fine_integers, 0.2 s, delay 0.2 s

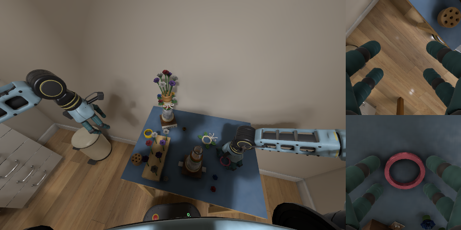R 333 -285 21, -1 0 -100, -92 -38 1, 50, tips 19 -33 131, 19 33 131, -19 33 131, -19 -33 131. L 453 267 222, 10 -19 -98, -89 -46 0, 50, tips 19 33 131, 19 -33 131, -19 -33 131, -19 33 131. Base. Camera 130 -6 650, 63 -5 -78, -7 -100 0
33338,-28471,2063,26108,-17418,-101,4970,1899,-3310,13082,1857,3280,13069,-1857,3302,13080,-1857,-3299,13077,45316,26745,22160,25745,-15690,2810,4958,1905,3273,13068,1857,-3306,13102,-1857,-3304,13104,-1857,3326,13103,0,0,0

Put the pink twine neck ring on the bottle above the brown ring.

33288,-28453,1362,26133,-17442,-40,4769,1898,-3061,13079,1857,3045,13070,-1857,3068,13081,-1857,-3065,13078,45273,26755,22174,25741,-15686,2816,4988,1904,3289,13068,1857,-3315,13106,-1857,-3423,13108,-1857,3402,13105,-11,0,-1
